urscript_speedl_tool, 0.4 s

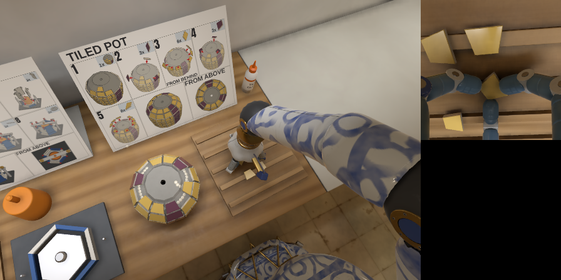R 124 696 248, 1 100 1, -99 1 12, 22, tips 0 -20 133, 16 9 132, -16 9 133. Base. Camera 713, 5 91 40, 100 -5 0

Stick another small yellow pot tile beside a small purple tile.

speedl(in_tool([0.014, 0.008, -0.064, -0.06, -0.04, -0.15]), a=5)
rq_move(242)
set_thumb([0.000, 0.000, 0.000])
set_index([0.000, 0.000, 0.000])
set_middle([0.000, 0.000, 0.000])
set_base([0.000, 0.000, 0.000])
